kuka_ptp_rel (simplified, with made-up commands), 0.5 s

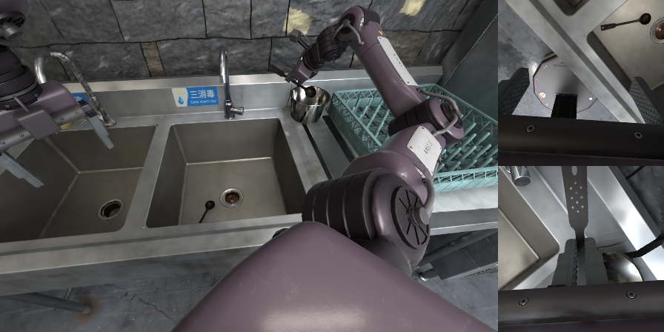R joints 127 103 -99 77 -69 -9 -140, 448 -733 483, 66 -27 -70, 13 -88 46, 8. L joints 138 -12 -124 62 -77 61 156, 509 -61 551, 0 0 -100, 0 -100 0, 110. Torso joints 639. Camera 103 -66 812, 42 -52 -74, -78 -63 0

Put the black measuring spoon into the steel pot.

R: PTP_REL {A1 -3.82, A2 -11.90, A3 0.46, A4 -36.14, A5 5.78, A6 18.22, A7 -2.81}
R: GRIP(0.0)
L: PTP_REL {A1 0.00, A2 0.13, A3 0.03, A4 0.09, A5 0.01, A6 -0.06, A7 -0.02}
